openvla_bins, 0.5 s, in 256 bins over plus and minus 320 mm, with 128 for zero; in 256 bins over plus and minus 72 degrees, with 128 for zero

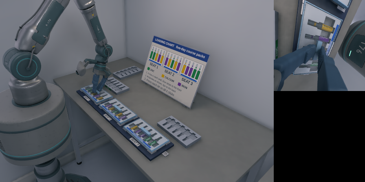R -249 -5 1310, -26 92 30, -74 1 -67, 12. Base. Camera 718, -1 -86 -52

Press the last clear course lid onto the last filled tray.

129 124 126 128 128 128 78 128 128 128
